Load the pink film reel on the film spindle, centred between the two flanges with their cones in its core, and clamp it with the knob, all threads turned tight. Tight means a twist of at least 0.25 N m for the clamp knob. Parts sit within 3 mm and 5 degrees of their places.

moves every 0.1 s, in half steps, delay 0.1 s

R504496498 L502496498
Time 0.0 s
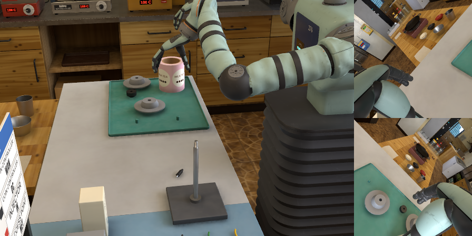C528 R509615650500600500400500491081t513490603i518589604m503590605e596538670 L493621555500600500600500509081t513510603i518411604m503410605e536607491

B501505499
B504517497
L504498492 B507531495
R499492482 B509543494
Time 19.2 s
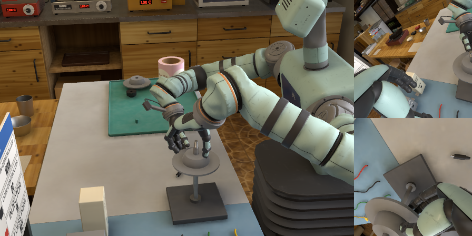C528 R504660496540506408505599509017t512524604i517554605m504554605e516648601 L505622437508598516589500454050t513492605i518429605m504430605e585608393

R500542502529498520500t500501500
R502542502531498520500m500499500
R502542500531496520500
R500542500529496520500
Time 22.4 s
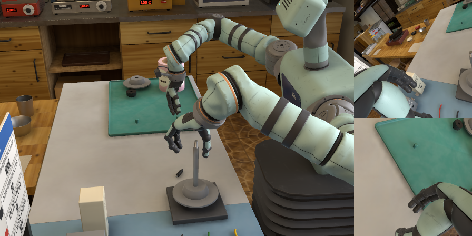C528 R496667578520586453472552581039t513514604i517565605m504565605e538610640 L506622437508598516589500454050t513492605i518429605m504430605e585608393

R499488604523504506500
R501486604521504507500
R501486602521502507500
R501486602521502507500
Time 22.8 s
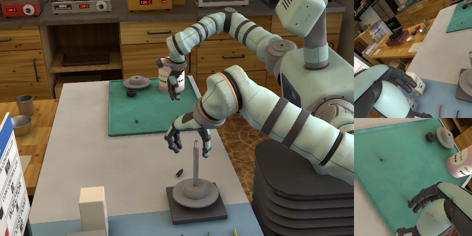C528 R496665599515592464471539588039t513514604i517565605m504565605e547608646 L506622437508598516589500454050t513492605i518429605m504430605e584608393

R501486602521504507500
R501488602521504507500
R499488602521504507500
R499486602521504507500
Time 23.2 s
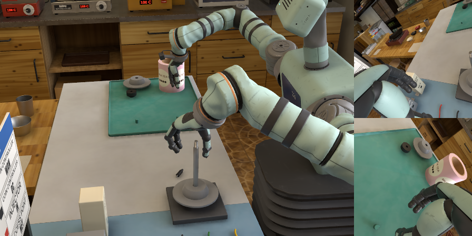C528 R495662625509597479472522593039t513514604i517565605m504565605e561605652 L506622437508598516589500454050t513492605i518429605m504430605e584608393

R501486600521502509500
R501488600521502509500
R501486602521504507500
R499486602521504507500
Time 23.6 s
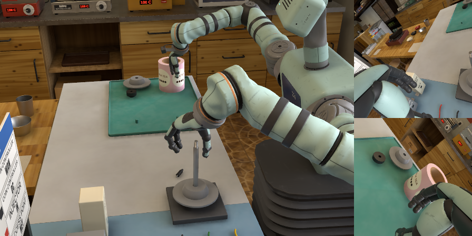C528 R495660648504600494474507596039t513514604i517565605m504565605e569604655 L506622437508598516589500454050t513492605i518429605m504430605e584608393

R499488600521504509500
R501486598521502509500
R501486596521502507500
R502490580516502505500
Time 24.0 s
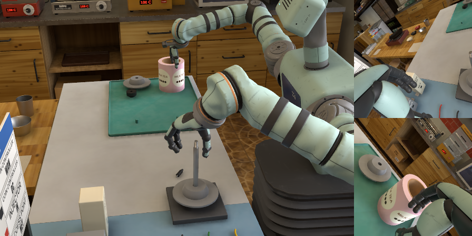C528 R494658668500600507476493597039t513514604i517565605m504565605e573603655 L506622437508598515589500454050t513492605i518429605m504430605e584608393

R500492558512502505500
R500494532
hold
R502496500502500502500
